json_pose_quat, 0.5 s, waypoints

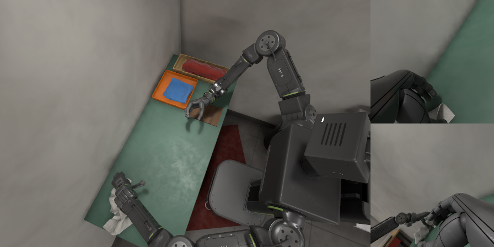R 465 -138 1005, -16 99 -3, 99 16 0, 36, tips 13 15 105, 18 64 106, 3 64 105, -10 65 102, -23 66 91. L 686 227 833, 4 -3 -100, -90 43 -5, 39, tips 13 -13 104, 18 -65 105, 4 -65 105, -11 -66 102, -23 -67 92. Base. Camera 371 216 1783, 14 -37 -92, -94 -35 -1
{"right": {"position": [0.465, -0.138, 1.005], "rotation": [0.529, -0.467, -0.547, -0.450], "gripper": 0.036, "thumb": [0.013, 0.015, 0.105], "index": [0.018, 0.064, 0.106], "middle": [0.003, 0.064, 0.105], "ring": [-0.010, 0.065, 0.102], "little": [-0.023, 0.066, 0.091]}, "left": {"position": [0.686, 0.227, 0.833], "rotation": [0.011, -0.532, 0.846, -0.022], "gripper": 0.039, "thumb": [0.013, -0.013, 0.104], "index": [0.018, -0.065, 0.105], "middle": [0.004, -0.065, 0.105], "ring": [-0.011, -0.066, 0.102], "little": [-0.023, -0.067, 0.092]}, "base": [0.000, 0.000, 0.000]}

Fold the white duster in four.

{"right": {"rotation": [0.528, -0.467, -0.548, -0.450], "gripper": 0.037}, "left": {"position": [0.699, 0.222, 0.816], "rotation": [0.012, -0.532, 0.846, -0.022], "gripper": 0.040}}
